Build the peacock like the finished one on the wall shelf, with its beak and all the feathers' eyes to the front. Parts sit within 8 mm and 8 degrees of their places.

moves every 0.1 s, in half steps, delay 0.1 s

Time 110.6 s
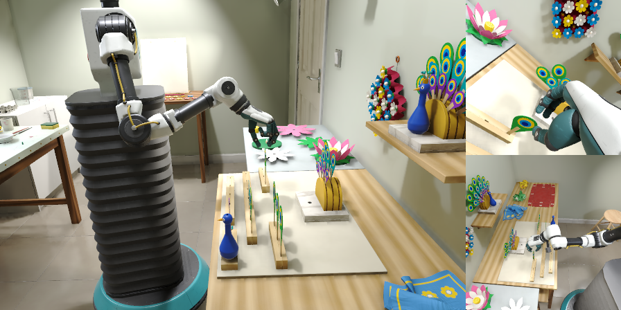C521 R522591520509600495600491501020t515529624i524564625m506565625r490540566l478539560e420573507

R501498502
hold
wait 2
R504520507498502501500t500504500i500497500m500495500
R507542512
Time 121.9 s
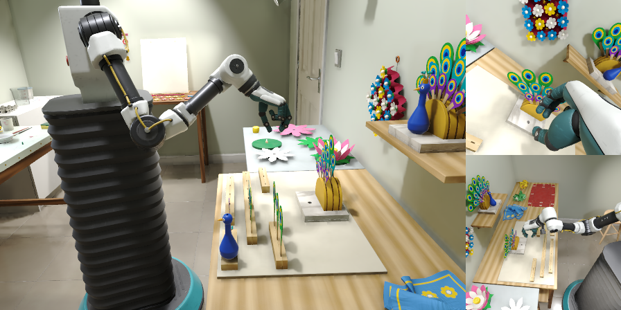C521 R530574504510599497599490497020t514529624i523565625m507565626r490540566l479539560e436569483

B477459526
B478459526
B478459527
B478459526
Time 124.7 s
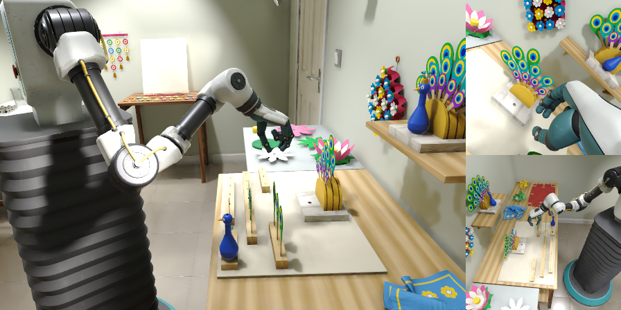C521 R524580472510599506598489518020t514529624i523565625m507565626r490540566l479539560e440569418

R409552470516512502500
R411558474516512502500
R415564476518512504500
R424570479520512504500
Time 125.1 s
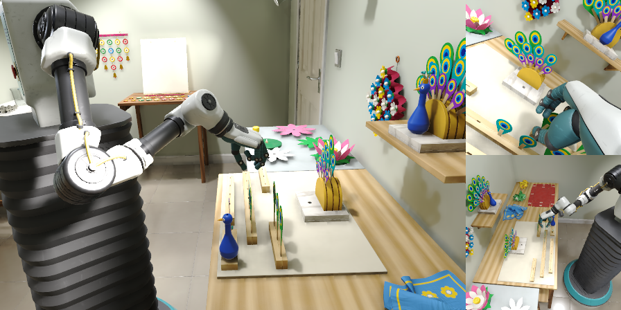C521 R504592466510598518599489507020t514529624i523565625m507565626r490540566l479539560e418562397

R438572486518510504500
R453570494514508503500
R472556501508504501500
R488536505504502500500
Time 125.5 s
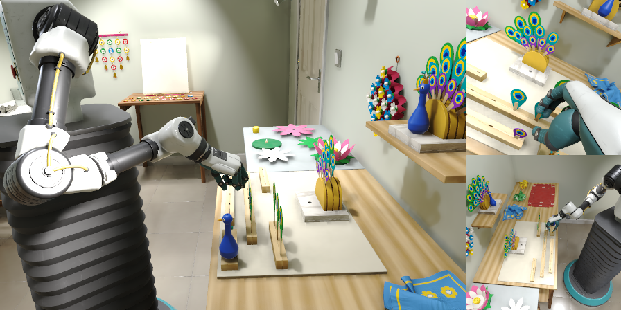C521 R492606463509595528600491499020t514529624i523565625m507565626r490540566l479539560e402563397

R499518506
hold
hold
hold
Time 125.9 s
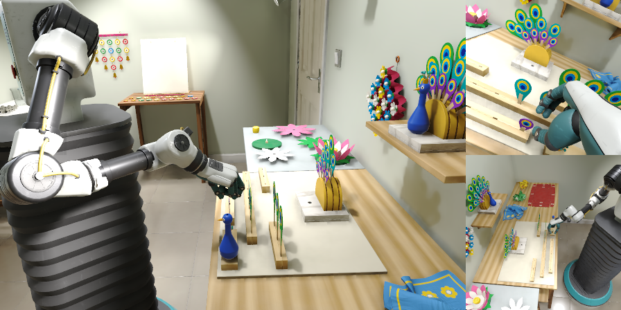C521 R492610464510595530600490499020t514529624i523565625m507565626r490540566l479539560e400564399

hold
hold
R503498506
hold
hold
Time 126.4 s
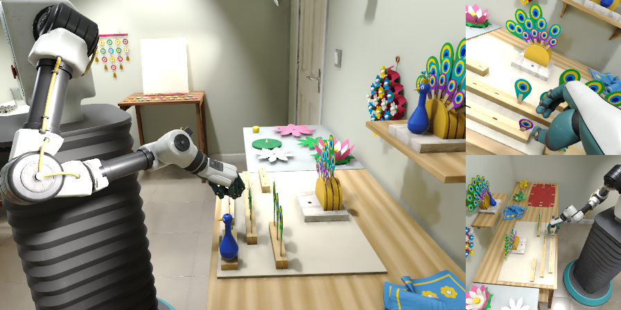C521 R492609464510595529600490499020t514529624i523565625m507565626r490540566l479539560e400564399

hold
R501520514500502504500t501505500i500496500m500494500
R502540526501502506500
R503546530t500505500i500496500m500494500
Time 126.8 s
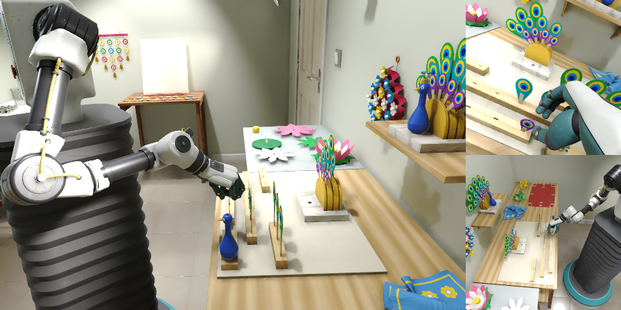C521 R492612465508595530600492498015t515531624i523563625m507562626r490540566l479539560e400565401

R502534522500500502500t500504500i500495500m500494499
R503518512t500504500m500494500
Rt500504500i500495500m500494500
R500500502t500504500i500495500m500495500
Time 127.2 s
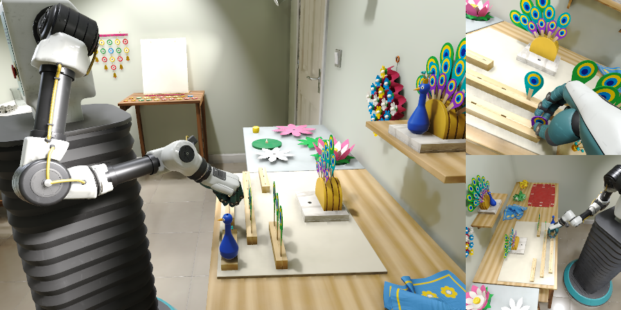C521 R493618469507595530600493498004t515537624i523557625m507554626r490540566l479539560e397571411

Rt500504500i500495500
Rt500501500i500497500
R500492502t500506498i499498499m499495498r500500499l500500499
R500472502t501513495i499496498m499492496r500500497l500500497
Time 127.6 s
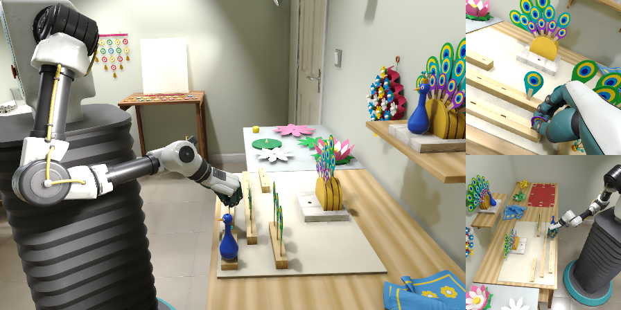C521 R493618469507595530600493498000t515538625i524553626m507552626r490540566l479539560e397571411

R502448502t502517493i498494497m499491495l501500497
R504422502r500500497
R514406501500500500500t501516494i499493497m498490495r500500497l501501497
R535402505504500502500
